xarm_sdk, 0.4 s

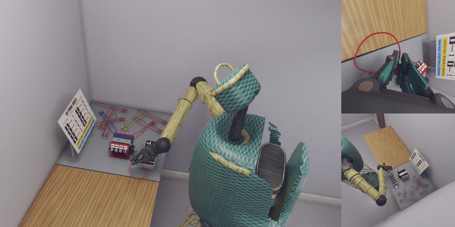R 562 -154 134, 67 15 -72, 72 -35 60, 9. Base. Camera 56 934 1534, 21 -73 -65, -94 -34 8
arm.set_servo_cartesian([561.6, -154.0, 134.4, 140.5, -20.4, 80.1])
arm.set_gripper_position(72)
base.move(0.0, 0.0, 0.0)

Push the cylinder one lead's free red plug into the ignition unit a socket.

arm.set_servo_cartesian([527.7, -211.7, 164.2, 130.5, -50.7, 68.8])
arm.set_gripper_position(2)
base.move(-0.1, 0.0, 0.0)
